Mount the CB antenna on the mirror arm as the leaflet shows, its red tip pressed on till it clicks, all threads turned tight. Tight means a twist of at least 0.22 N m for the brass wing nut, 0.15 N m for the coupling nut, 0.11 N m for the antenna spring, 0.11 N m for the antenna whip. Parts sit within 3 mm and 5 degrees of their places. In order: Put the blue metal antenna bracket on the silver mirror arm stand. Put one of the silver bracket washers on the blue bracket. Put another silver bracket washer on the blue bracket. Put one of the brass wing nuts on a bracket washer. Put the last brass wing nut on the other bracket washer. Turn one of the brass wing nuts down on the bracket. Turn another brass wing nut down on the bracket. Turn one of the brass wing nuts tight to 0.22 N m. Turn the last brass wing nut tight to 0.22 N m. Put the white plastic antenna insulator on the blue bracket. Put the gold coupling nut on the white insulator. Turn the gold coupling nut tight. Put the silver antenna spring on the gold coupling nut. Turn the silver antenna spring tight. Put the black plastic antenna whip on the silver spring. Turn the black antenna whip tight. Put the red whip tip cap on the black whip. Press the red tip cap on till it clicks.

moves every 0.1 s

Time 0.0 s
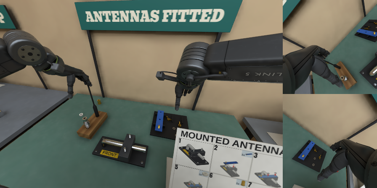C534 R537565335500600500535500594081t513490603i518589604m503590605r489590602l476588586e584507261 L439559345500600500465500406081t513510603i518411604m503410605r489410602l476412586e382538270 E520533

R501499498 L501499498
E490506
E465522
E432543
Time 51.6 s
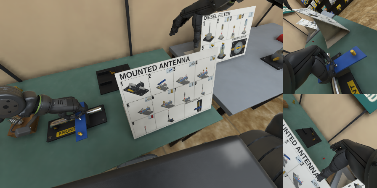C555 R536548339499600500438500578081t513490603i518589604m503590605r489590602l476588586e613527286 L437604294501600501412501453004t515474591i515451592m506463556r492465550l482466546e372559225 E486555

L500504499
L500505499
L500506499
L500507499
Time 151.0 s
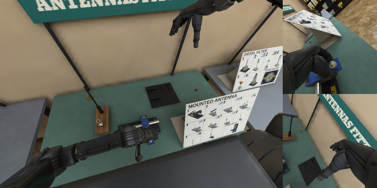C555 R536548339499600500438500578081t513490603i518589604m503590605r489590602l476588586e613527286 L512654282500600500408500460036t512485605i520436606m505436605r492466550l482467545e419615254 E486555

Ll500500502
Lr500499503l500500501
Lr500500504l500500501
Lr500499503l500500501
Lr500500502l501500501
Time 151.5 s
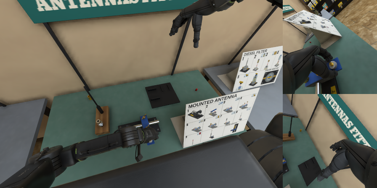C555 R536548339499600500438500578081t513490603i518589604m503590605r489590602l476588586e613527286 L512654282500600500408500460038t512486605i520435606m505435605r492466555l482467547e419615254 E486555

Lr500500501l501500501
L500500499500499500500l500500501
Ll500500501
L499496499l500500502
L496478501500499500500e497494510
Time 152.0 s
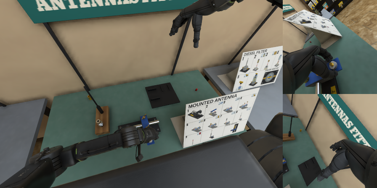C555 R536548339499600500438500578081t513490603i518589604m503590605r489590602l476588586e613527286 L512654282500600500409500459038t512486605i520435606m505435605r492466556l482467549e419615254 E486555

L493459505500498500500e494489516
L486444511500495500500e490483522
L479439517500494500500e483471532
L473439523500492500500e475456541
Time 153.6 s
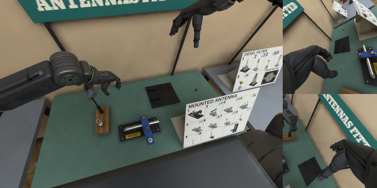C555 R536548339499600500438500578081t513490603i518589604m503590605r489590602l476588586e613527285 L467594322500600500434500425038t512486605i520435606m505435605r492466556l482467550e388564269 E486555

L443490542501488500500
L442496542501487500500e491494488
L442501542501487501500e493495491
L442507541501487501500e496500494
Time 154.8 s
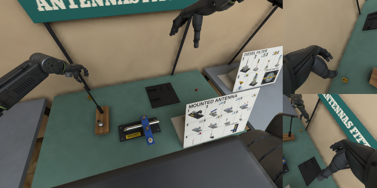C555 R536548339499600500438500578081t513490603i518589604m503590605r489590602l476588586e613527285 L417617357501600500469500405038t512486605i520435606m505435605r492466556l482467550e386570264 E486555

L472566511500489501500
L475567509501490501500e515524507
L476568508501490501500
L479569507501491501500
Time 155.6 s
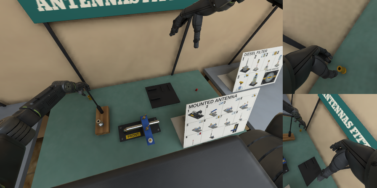C555 R536548339499600500438500578081t513490603i518589604m503590605r489590602l476588586e613527285 L403658363501600500488500401038t512486605i520435606m505435605r492466556l482467550e399587270 E486555

L500521498500498501500
hold
hold
hold
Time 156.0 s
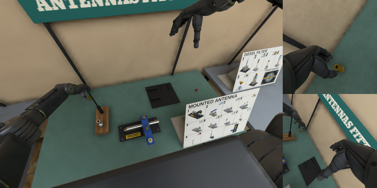C555 R536548339499600500438500578081t513490603i518589604m503590605r489590602l476588586e613528285 L403662363500600500489500401038t512486605i520435606m505435605r492466556l482467550e402589271 E486555

hold
hold
L501499499
L502499499
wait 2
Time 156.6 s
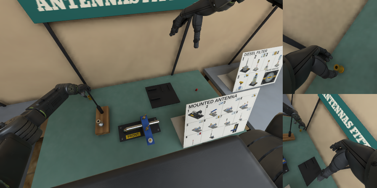C555 R536548339499600500438500578081t513490603i518589604m503590605r489590602l476588586e613527285 L403662363500600500489500401038t512486605i520435606m505435605r492466556l482467550e403589271 E486555

hold
L500506498
L499514498
L499520498
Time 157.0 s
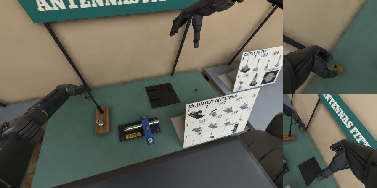C555 R536548339499600500438500578081t513490603i518589604m503590605r489590602l476588586e613528285 L403665363500600500489500401038t512486605i520435606m505435605r492466556l482467550e404590272 E486555

L499521499
L500517499
L500512498
hold
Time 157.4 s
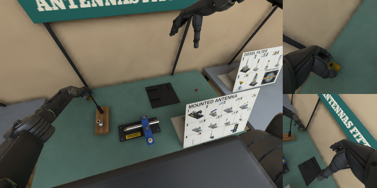C555 R536548339499600500438500578081t513490603i518589604m503590605r489590602l476588586e613527285 L403670363500600500489500401038t512486605i520435606m505435605r492466556l482467550e410592274 E486555

hold
L501500498
hold
hold
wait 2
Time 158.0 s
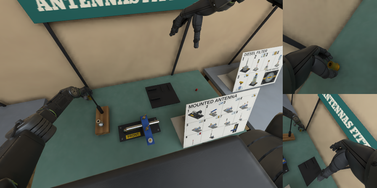C555 R536548339499600500438500578081t513490603i518589604m503590605r489590602l476588586e613527285 L403671363500600500489500401038t512486605i520435606m505435605r492466556l482467550e411593275 E486555

L500498498
L499498498501501500500
hold
L500498498
L500498498500500500500
hold
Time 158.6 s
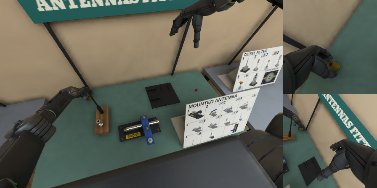C555 R536548339499600500438500578081t513490603i518589604m503590605r489590602l476588586e613527285 L403671363500600500488500401038t512486605i520435606m505435605r492466556l482467550e410593275 E486555

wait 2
Lt500494500i500507500m500505500
hold
Lt500494500i500507500m501505500
Lt500495500i500507500m501505500
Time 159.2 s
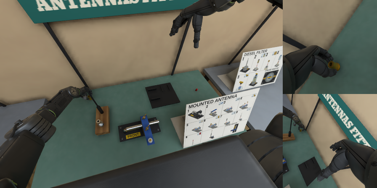C555 R536548339499600500438500578081t513490603i518589604m503590605r489590602l476588586e613527285 L403671363500600500488500401027t512481605i520442606m505440605r492466556l482467550e410593275 E486555

Lt500495500i500507500m500505500
Lt500495500i500507500m500505500
Lt500495500i500507500m500505500
Lt500500499i500502499m500505500
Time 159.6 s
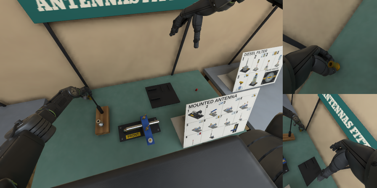C555 R536548339499600500438500578081t513490603i518589604m503590605r489590602l476588586e613528285 L403671363500600500488500401018t512477605i520448607m505446605r492466556l482467550e410593275 E486555

Lm500505500
Lm500505500
Lm500506500
Lt501496499i499502499m500501499
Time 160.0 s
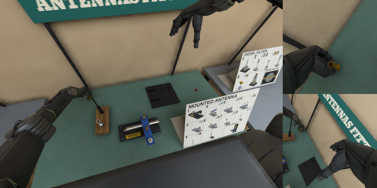C555 R536548339499600500438500578081t513490603i518589604m503590605r489590602l476588586e613527285 L403671363500600500488500401017t512479604i520449605m506451606r492466556l482467550e410593275 E486555

Lt501489498i499505499m500503498r500500498l500500499
Lt501484496i499507498m499504497l501500498
Lt501484496i499508498m499506497r500500497
Li499509497m499507497l501500498
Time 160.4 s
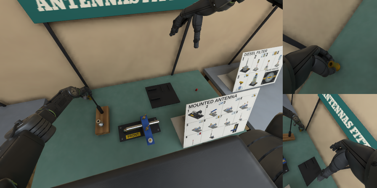C555 R536548339499600500438500578081t513490603i518589604m503590605r489590602l476588586e613527285 L403671363500600500488500401014t512476604i520449605m505451605r492466554l482467549e410593275 E486555

Lr500500498l500500498
Li498509497r500500498l500500498
Lt502485496r500500498l500500498
hold
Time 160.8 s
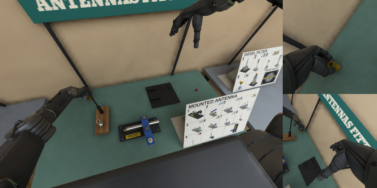C555 R536548339499600500438500578081t513490603i518589604m503590605r489590602l476588586e613527285 L403671363500600500488500401013t512476604i520450605m505452605r492466551l482467546e410593275 E486555

L501496498r500500498l500499498
L501483498500501500500
L501466497500502500500
L502448495500505500500r500499498l500499498e459476483
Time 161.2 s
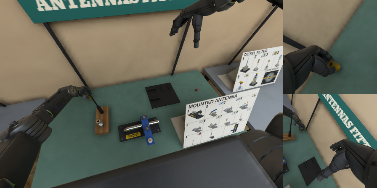C555 R536548339499600500438500578081t513490603i518589604m503590605r489590602l476588586e613528285 L403667363500600500487500401013t512476604i520449605m505451605r492466549l482466544e406591272 E486555

L505437492500507500500e458471481
L507431490500509500500e462468483
L508429489500510500500
L509429489500511499500m500505498r500499499
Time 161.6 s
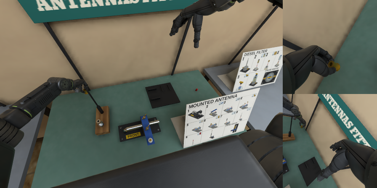C555 R536548339499600500437500578081t513490603i518589604m503590605r489590602l476588586e613527285 L405646361499600501479501402013t512476604i520449606m505451605r492465548l482465543e393582266 E486555

L509429489499511499500
L510429489499512499500
L511429488499512499500
L514430487500513500500e487472494
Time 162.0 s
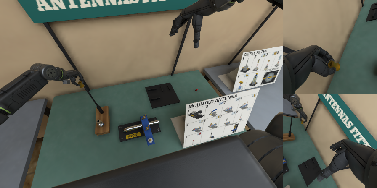C555 R536548339499600500437500578081t513490603i518589604m503590605r489590602l476588586e613527285 L408623357500600501467500406013t512476604i520449606m505451605r492465547l482465543e386573262 E486555

L518431485500513500500
L525435482500513500500
L532439479499513499500
L540446476499514499500
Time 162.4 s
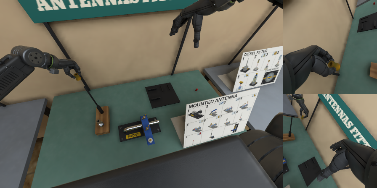C555 R536548339499600500438500578081t513490603i518589604m503590605r489590602l476588586e613527285 L415602353499600501454501411013t512476604i520449606m505451605r492465547l482465543e383565261 E486555

L546452474499514500500
L552460472499514500500
L557467470499514500500
L560474469500514499500e504491509
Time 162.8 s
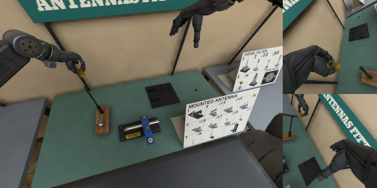C555 R536548339499600500438500578081t513490603i518589604m503590605r489590602l476588586e613527285 L431589344499600501441500419013t512476604i520449606m505451605r492465547l482465543e383560261 E486555

L562481468500515499500e506494511
L563487468500515499500t501486496r499499500e509495515
L564492468499515499500
L564496467499514500500
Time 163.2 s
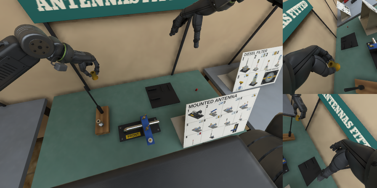C555 R536548339499600500438500578081t513490603i518589604m503590605r489590602l476588586e613527285 L451584334500600501429500430013t512476604i520449606m505451605r491464547l482465543e385559266 E486555

L564499467499514500500
L563503466500514500500
L563506466500515499500
L561510465500514499500
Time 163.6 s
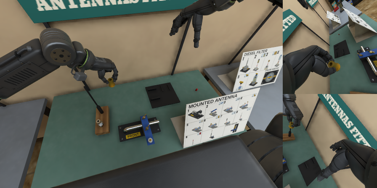C555 R536548339499600500438500578081t513490603i518589604m503590605r489590602l476588586e613527285 L472584324499600501419500442013t512476604i520449606m505451605r491464547l482465543e391559273 E486555

L560514463499514499500
L557518462499514499500
L554523461500513499500e529512522
L549529461500513499500
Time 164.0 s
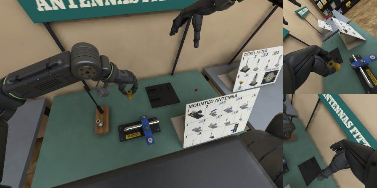C555 R536548339499600500438500578081t513490603i518589604m503590605r489590602l476588586e613527285 L491590312500600500411500455013t512476604i520449606m505451605r491464547l482465543e400563281 E486555

L544536460500513499500
L536543460500513500500
L530548461500512500500
L523553462500512500500
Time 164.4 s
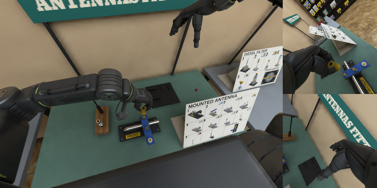C555 R536548339499600500438500578081t513490603i518589604m503590605r489590602l476588586e613527285 L504604300499600500405500468013t511476604i520449606m505451605r491464547l482465543e408571285 E486555

L518556463500511499500i498510497
L515558465500511499500
L513559466500511499500
L512560470500510500500
